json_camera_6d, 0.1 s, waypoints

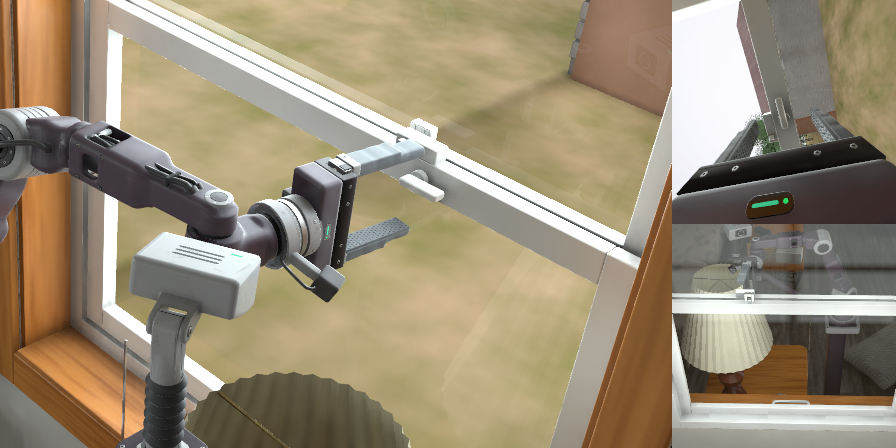R 72 -37 1228, 75 -26 61, -13 84 52, 88. Camera 1981, 12 -85 -52
{"arm": {"position": [0.072, -0.037, 1.228], "rotation": [0.652, 0.468, -0.596, -0.130, 0.844, 0.520], "gripper": 0.088}}

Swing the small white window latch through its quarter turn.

{"arm": {"position": [0.004, -0.043, 1.201], "rotation": [0.521, 0.503, -0.690, -0.127, 0.845, 0.520], "gripper": 0.110}}
